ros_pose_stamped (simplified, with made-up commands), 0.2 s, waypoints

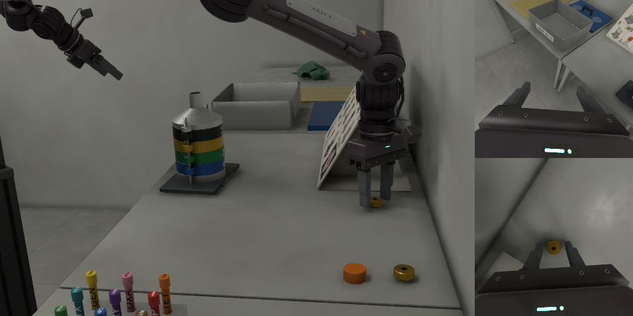R 445 -549 21, 0 0 -100, -99 16 0, 46. L 375 256 212, 70 -12 -70, -17 -99 0, 95. Base. Camera -447 -1127 438, 65 70 -30, 72 -69 -5
right_pose: {position: {x: 0.4447, y: -0.5488, z: 0.0215}, orientation: {x: 0.649, y: -0.761, z: -0.002, w: 0.000}}
right_gripper: {position: 0.0464}
left_pose: {position: {x: 0.3751, y: 0.2556, z: 0.2117}, orientation: {x: 0.920, y: -0.079, z: 0.383, w: 0.033}}
left_gripper: {position: 0.0945}
base: {forward: 0.0000, left: 0.0000, turn_left: 0.000}

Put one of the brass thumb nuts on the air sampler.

right_pose: {position: {x: 0.4448, y: -0.5490, z: 0.0212}, orientation: {x: 0.649, y: -0.761, z: -0.002, w: 0.001}}
right_gripper: {position: 0.0164}
left_pose: {position: {x: 0.3752, y: 0.2558, z: 0.2116}, orientation: {x: 0.920, y: -0.079, z: 0.383, w: 0.033}}
base: {forward: 0.0001, left: 0.0003, turn_left: 0.000}
